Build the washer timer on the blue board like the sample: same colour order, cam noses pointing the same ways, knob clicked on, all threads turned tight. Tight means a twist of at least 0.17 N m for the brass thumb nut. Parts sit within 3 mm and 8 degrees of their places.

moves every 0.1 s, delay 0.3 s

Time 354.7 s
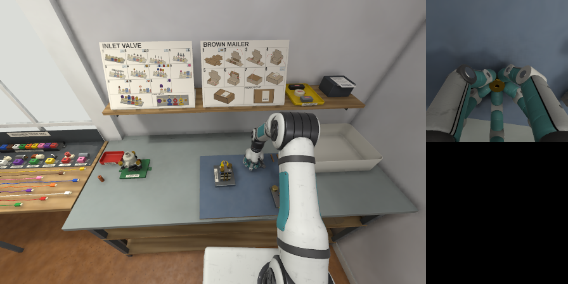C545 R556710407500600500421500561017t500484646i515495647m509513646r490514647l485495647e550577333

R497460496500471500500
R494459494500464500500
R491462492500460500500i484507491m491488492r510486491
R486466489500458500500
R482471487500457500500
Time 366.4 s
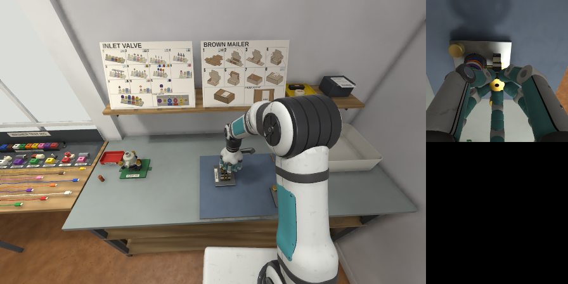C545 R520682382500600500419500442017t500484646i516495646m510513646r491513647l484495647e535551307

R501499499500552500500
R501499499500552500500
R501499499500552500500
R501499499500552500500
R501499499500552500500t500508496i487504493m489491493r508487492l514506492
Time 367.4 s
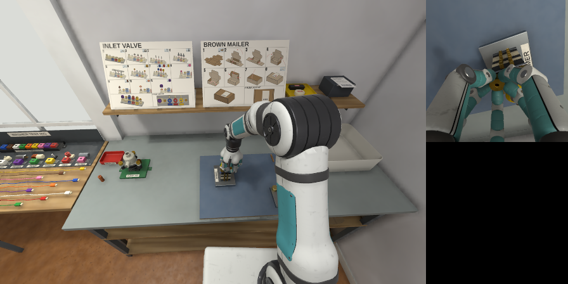C545 R520682382500600500474500596017t500484646i516495646m510513646r491513647l484495647e535551307

R501499499500552500500
R501499499501552500500
R502499499501552500500i486504492m487490491l515507491
R502499499500552500500
R501499499500552501500
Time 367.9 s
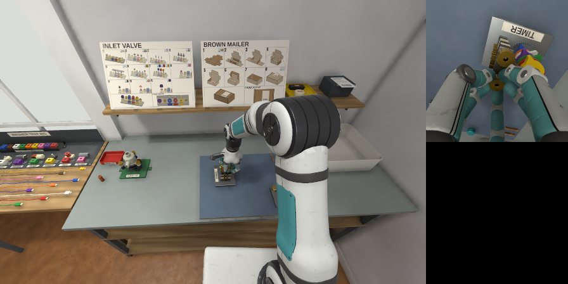C545 R520682382500600499564500577017t500484646i515495646m510513646r491513647l484495647e535551308

R501499499500552500500
R501499499500551500500
R501499499501551500500
R501499499501552500500
R501499499500552500500
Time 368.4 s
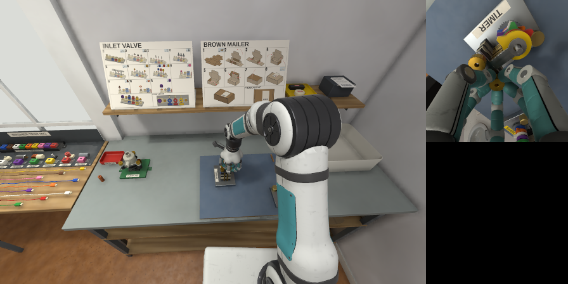C545 R520682382500600499600500491017t500484646i515495646m510513646r491513647l484495647e535551308

R501499499500552500500
R501499499500545500500
R501499499500526500500
Rt500509495i488504493m488491493r507487492l514503493
R501499499t500508496i489503494m489492494r507489493l513500494
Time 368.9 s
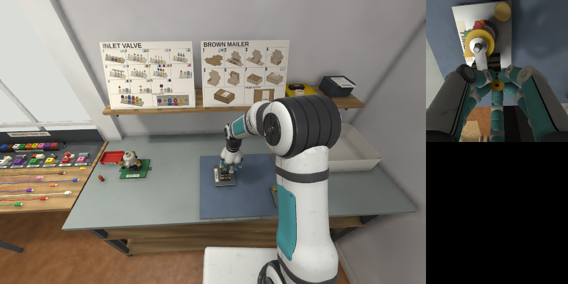C545 R520682382500600500551500414017t500484646i515495646m510513646r491513647l484496647e535551307

Rt500509495i488503493m488491493r508488492l515500493
Rt500506497i492502496m492494495r506492495l510500496
R501498499t500502499i498501499m498499499r502498499l502500499
Rt500500499i501500500m501500500r500501500l500501500
R501496499t500499500m501501500l499500500
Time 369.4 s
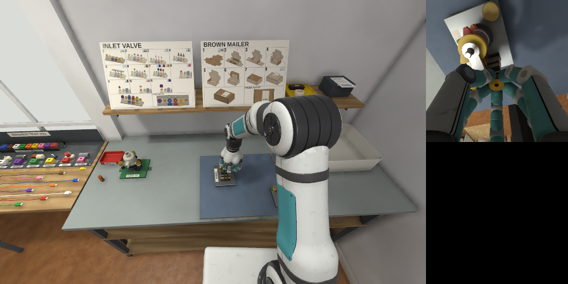C545 R520682382500600500538500407017t500483647i516495646m509514647r490513647l483498647e535551307

R501494499500494500500i501500499r500501499
R501494499500475500500t500499500m500501499l499500499
R501496499500457500500t500496499i503499499m502503499r498503499l497499499
R501497499501450500500i503499500
R501498499501449500500t500497500r497503500l497497500
R501499498500448500500i502499501
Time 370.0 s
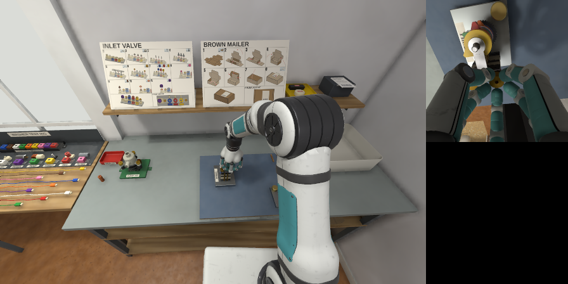C545 R520680382500600500559500420021t500481647i517495646m510515646r490515647l482498647e535551307

R501500499499448500500l500497500
R501499499500448500500i501499501l500498500
R501499499500449501500
R501499499500449501500
R501499499500448500500
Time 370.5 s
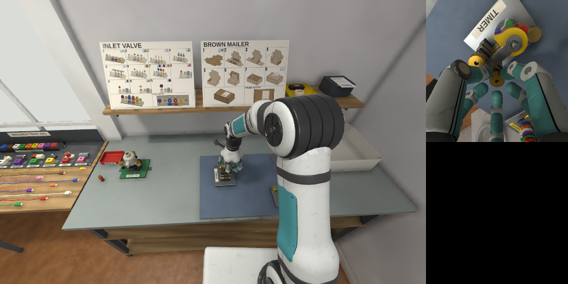C545 R520680382500600500600500503028t500478646i521494646m513518646r487518646l479494647e535550306

R501499499500448500500
R501499499500448500500
R501499499500448500500
R501499499500449500500
R501499499500449500500
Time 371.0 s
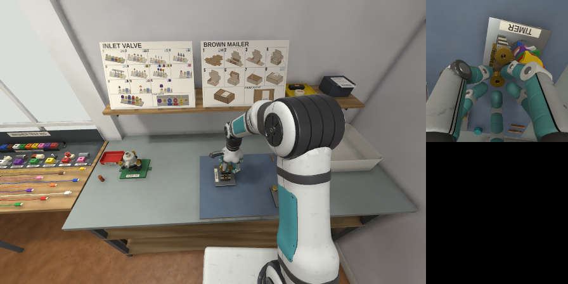C545 R520680382500600500547500589028t500478646i521493647m513518646r486518646l479494647e535550306

R501499499500448500500
R501499499500448500500
R501499499500448500500
R501499499500448500500
R501499499500449500500
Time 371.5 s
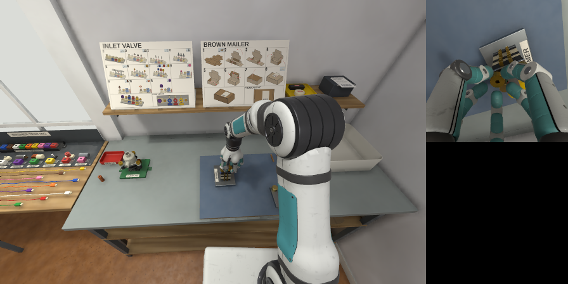C545 R520680382500600500454500589028t500478646i521493647m513518646r486518646l479494647e535550306

R501499499500449500500
R501499499500448500500
R501499499500448500500
R501499499500448500500
R501499499500449500500
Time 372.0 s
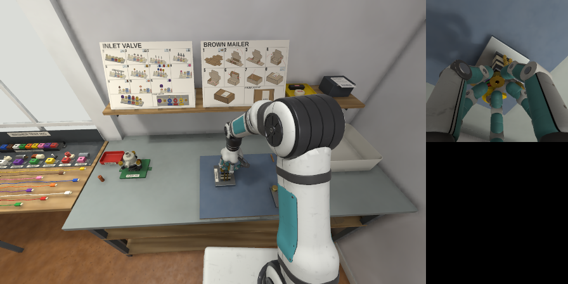C545 R520680382500600500401500513028t500478646i521493647m513518646r486518646l479494647e535550306

R501499499500449500500
R501499499500448500500
R501499499500448501500
R501499499500448501500
R501499499500449500500
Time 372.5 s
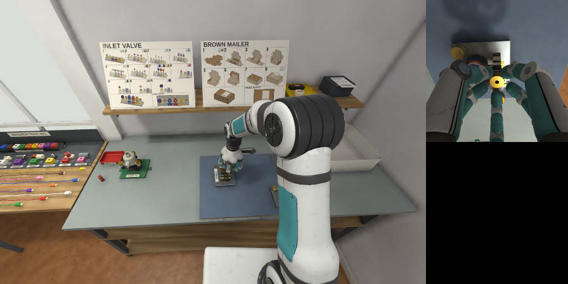C545 R520680382500600500426500433028t500478646i521493647m513518646r486518646l479494647e535550306

R501499498500458500500
R501499498500478500500
R501499499
hold
hold
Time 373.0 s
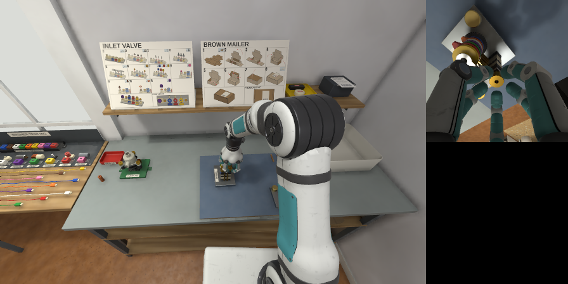C545 R520680382500600500502500400028t500478646i521493647m513518646r486518646l479494647e535550306

R501501499t500503500i497501500m499498500r502498500l503501500
R501504499t500505500i495502500m498497500r503496500l505501500
R501504499l505501500
R501502499t500505500i495502500m498497500r503496500l505501500
R501501499t500499500i495502500m498496500r503496500l505502500
Rt500499500i499500500r500500499l501500500
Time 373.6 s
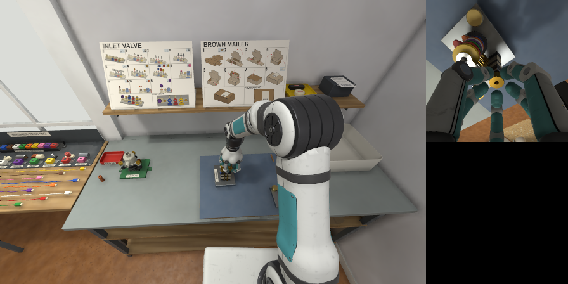C545 R520681382500600500503500400025t500480646i519494647m512517646r488517647l481494647e535551307

Rt500504498i495501497m498497498r503496497l505501497
R501500499500503500500t500509497i489503494m495493495r507491494l511503494
R501500499500521500500t500512494i484505490m492489491r510487491l516505490
R501499499500541500500i484506490m491488491r510486491l516505490
R501499499500550500500m491489492
